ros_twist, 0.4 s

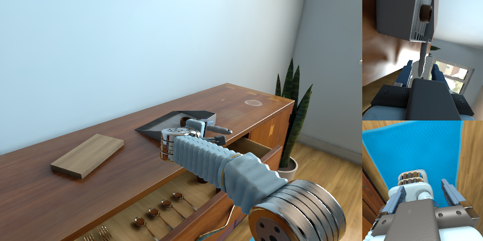R 424 -202 839, 0 0 -100, 0 -100 0, 94. L 313 595 853, 92 27 -27, 25 8 96, 51. Camera -256 172 1220, 66 62 -43, 70 -72 3

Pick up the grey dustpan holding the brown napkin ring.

right_twist: {linear: {x: 0.000, y: 0.000, z: 0.000}, angular: {x: 0.00, y: 0.00, z: 0.00}}
right_gripper: {position: 0.094}
left_twist: {linear: {x: 0.018, y: 0.007, z: -0.009}, angular: {x: -0.05, y: -0.06, z: 0.09}}
left_gripper: {position: 0.051}
